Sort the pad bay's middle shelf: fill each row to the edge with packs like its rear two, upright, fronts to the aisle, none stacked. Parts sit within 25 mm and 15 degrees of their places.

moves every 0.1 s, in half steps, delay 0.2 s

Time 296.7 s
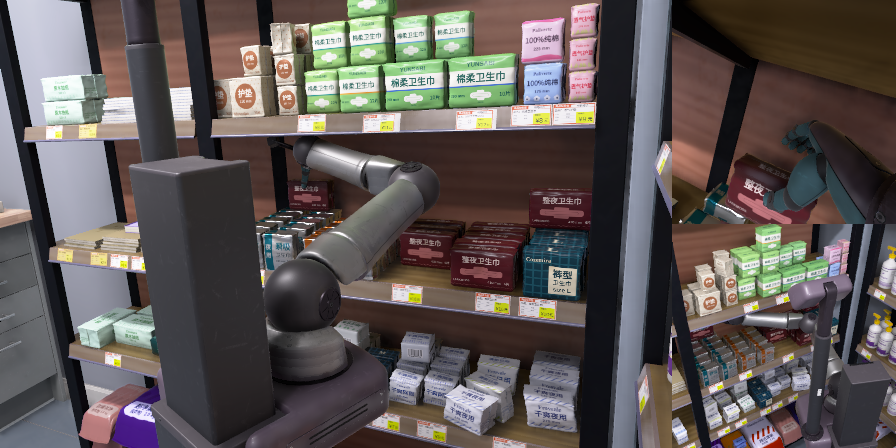C515 R472564628480575563533445577075t515502624i521591626m504592625r487592621l473592608e530555504

hold
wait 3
R503496495
hold
hold
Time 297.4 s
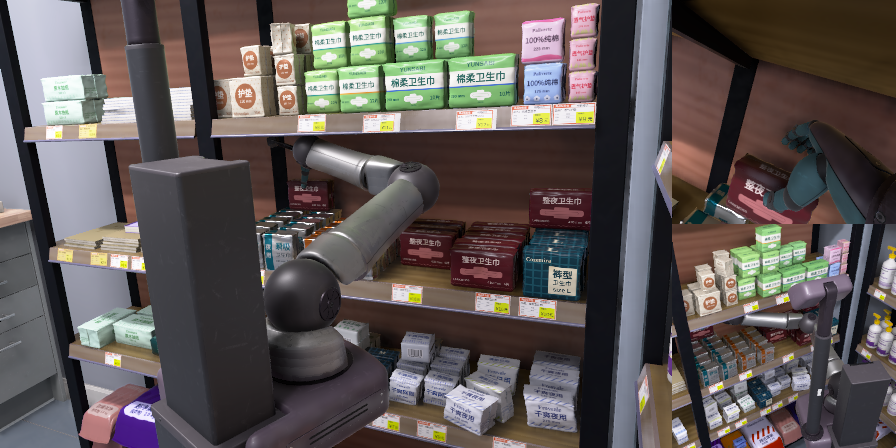C515 R472564628480575563533445577075t515502624i521591626m504592625r487592621l473592608e529555504

hold
hold
R497502497496506498500
R496508498492512494500
R494520500488516489500
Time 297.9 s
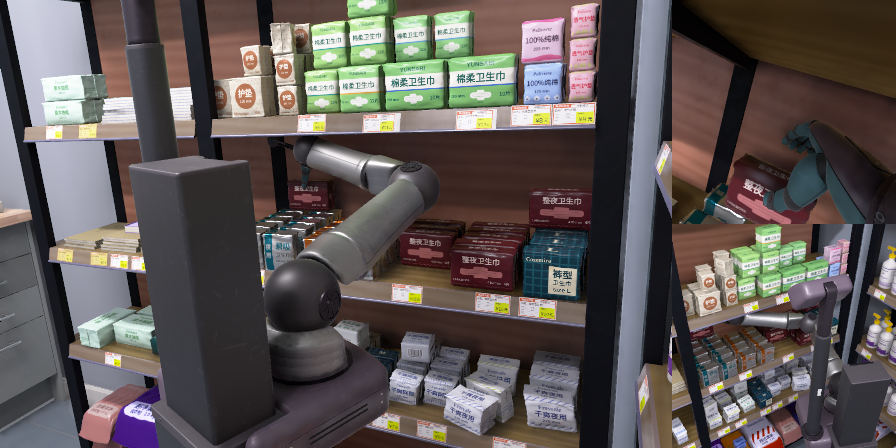C515 R473564628481576562534445577075t515502624i521591626m504592625r487592621l473592608e529555504

R496532498487516488500t500505500i500497500m500495500r500495500l500496501
R497538497485514489500e472502519
R497538497487510491500t500505500m500495500r500495500
R499536498491506492500i500497500
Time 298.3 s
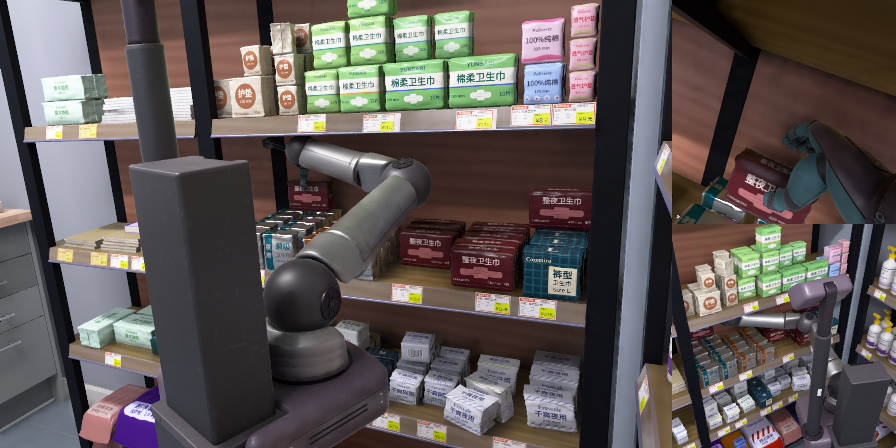C515 R472568628489580558537449577071t515504624i521590626m504589625r487590621l473589609e525553507

R499530498493504495500
R500518497i500502500r500499500
Rt500506500i501500500m500498500
Rt500501500i500498500m500499500
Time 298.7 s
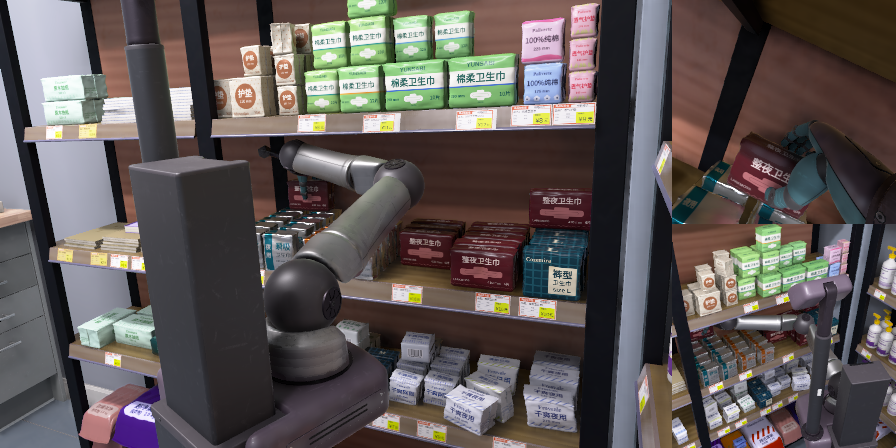C515 R472574628495584554538452579064t515507624i521587626m504586625r487587621l474585610e523554509

Rt500504500i500498500m500499500r500496500l499499499
Rt500504500i500498500m500495500r500495500l499501499
Rt500511500i500490500m500488500r500488500l499495499
Rt500511500m500488500r500488500
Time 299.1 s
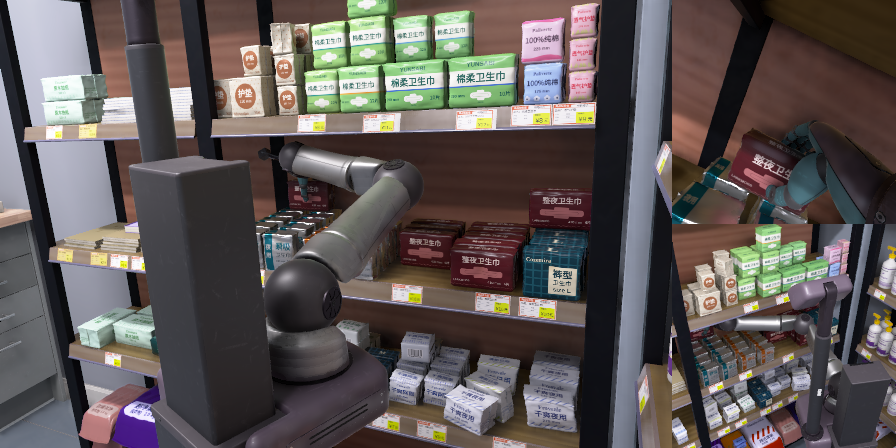C515 R472575628495584554539452579060t515511624i521586626m504585625r487584621l474583611e523554509

Rt500505500i500489500m500495500r500495500
Rt500503500m500495500r500496500l499494499
Rt500504500i500494500l499498499
Rl500497500
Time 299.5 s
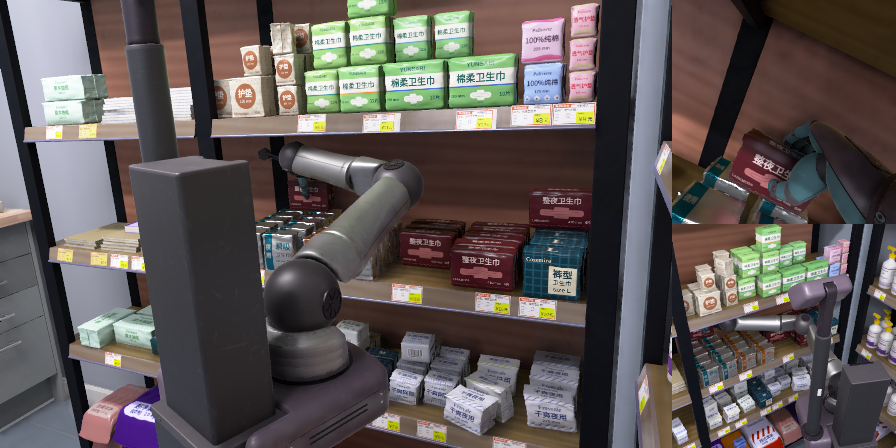C515 R472575628495584554538452579043t515518625i521576626m504574626r487574622l473579610e523554509

Rt500504499i500496499r500493500l500493500
Rt500509498i500493498m500497499r500492500l500491500
Rt501513497i500491498m500496498
Rt501514498m500496499
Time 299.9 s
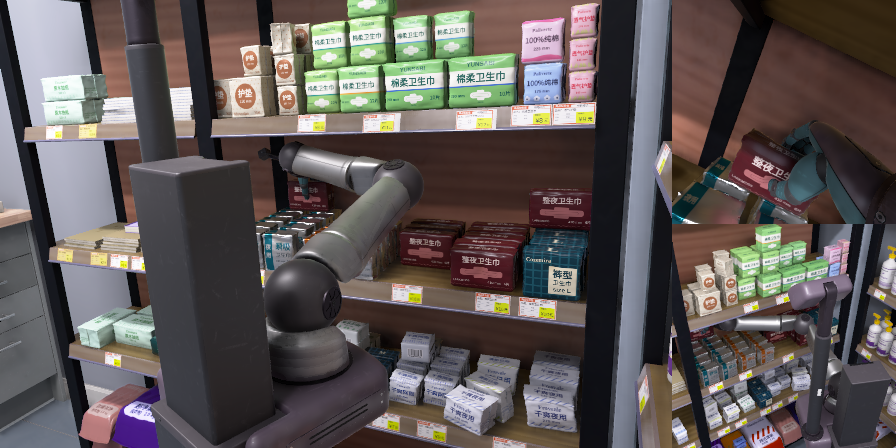C515 R472575628495584554538452579038t515518625i521573626m504571626r487570622l472572609e523554509

hold
R500488497l500498500
R499478496t500508499m500498500r500497500l500497500
R499470496t499505499i500497500
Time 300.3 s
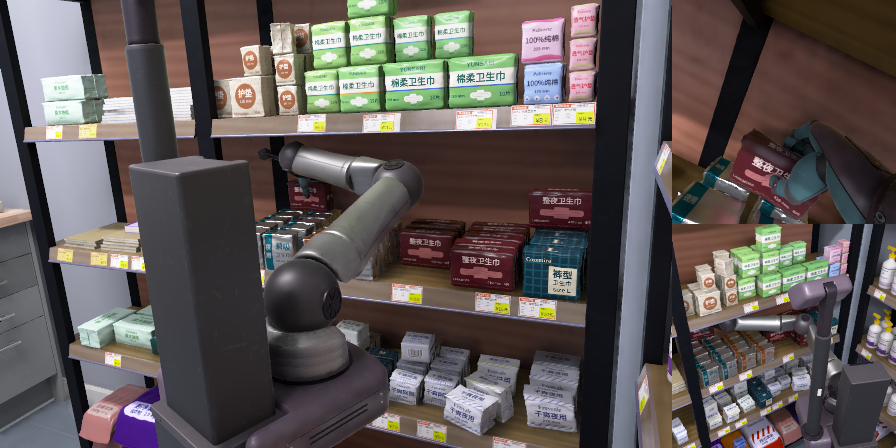C515 R472575628495584554538452579029t516524624i521568625m504568625r487566622l472568609e523554509

R499470496t499504499r500497500
R500476497t499503499r500497499l500498500
Ri500498500
Rt499504499
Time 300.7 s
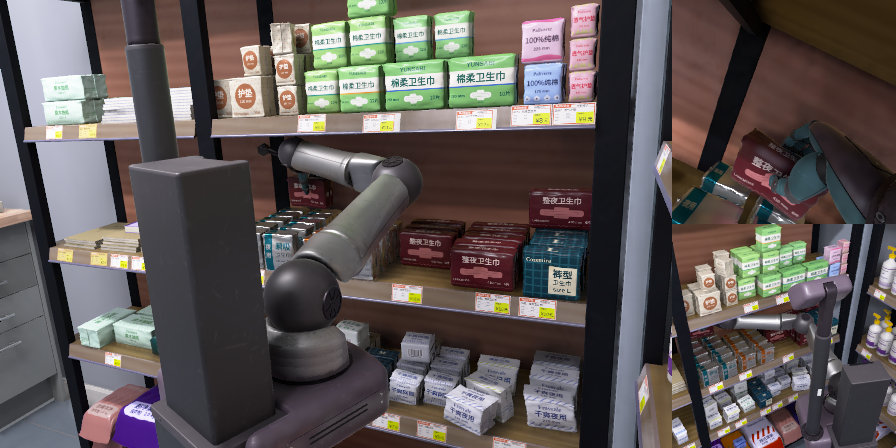C515 R472571628495584554539452579030t516522624i521568625m504567625r487564622l472565609e522552508

Rt499504500i500499500
Rm500500501
Rt499504500
hold
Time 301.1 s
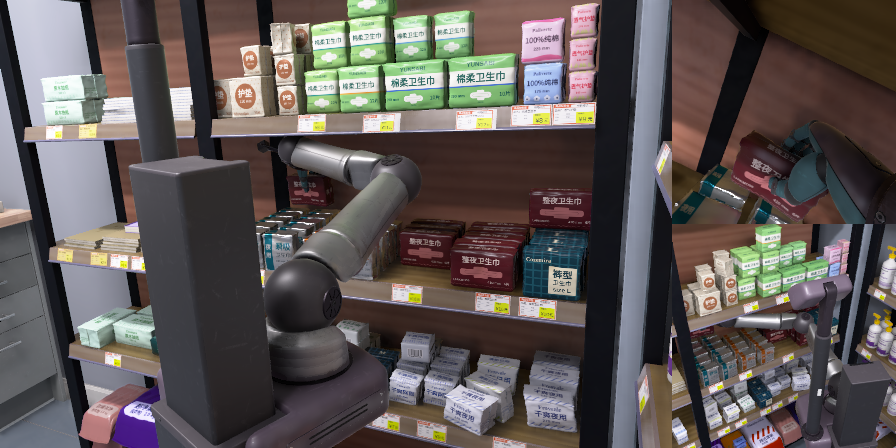C515 R472570628495584554539452579032t516520625i521568625m504566625r487563622l472564609e522552508

Rt499505499i500498500m500499500r501498500l501499500
hold
hold
Rr500498500l500499500
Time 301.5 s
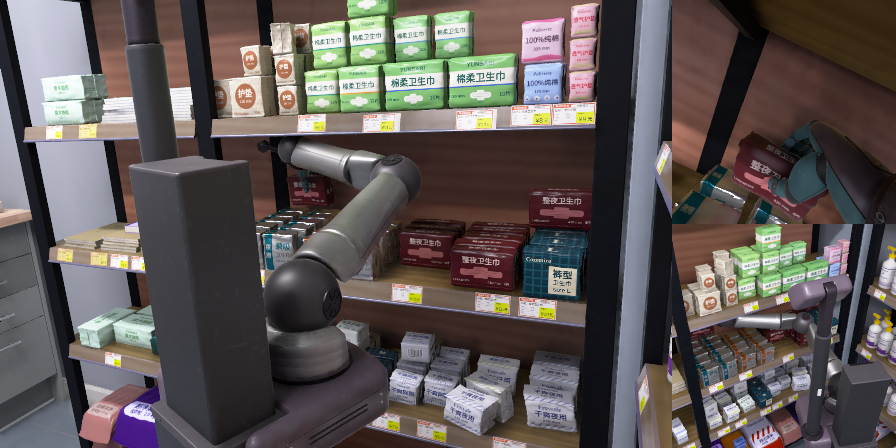C515 R472570628495584554539452579032t516520625i521568626m504566626r487563622l472564609e522552508

hold
hold
R508496488502500499500
R519494476504498499500e527504485
R537494460507498499500e551502467
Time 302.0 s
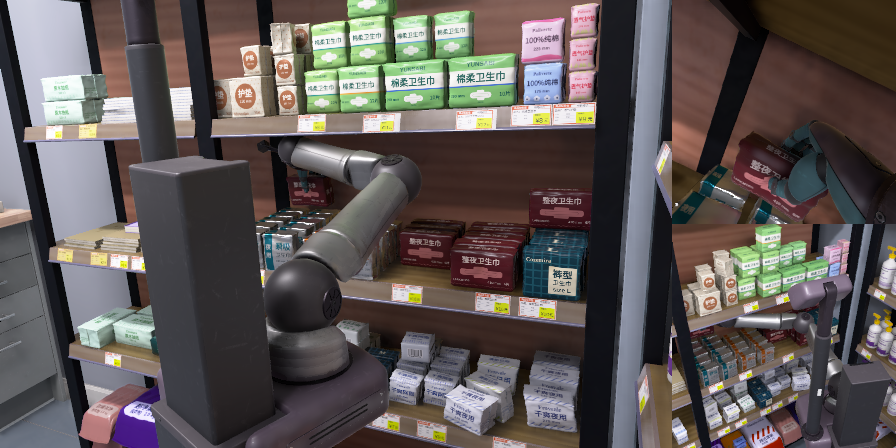C515 R472570628495584554539452579032t516520625i521567626m504566626r487562622l473563609e522552508

R552496444509496498500e569502451
R568498426510496496500e586500431
R580498412510494496500e596500415
R587496401511494498500e598502399
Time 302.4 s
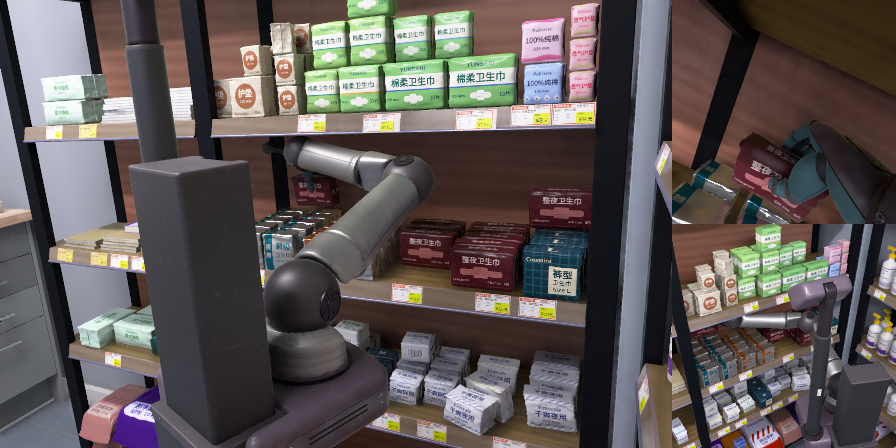C515 R478570621495582557537449577032t516520625i521567626m504566626r487562622l473563609e532552500

R590496399509494498500e593502391
R587496396507496499500e583504386
R586494394e575504382
R584494393503498497500
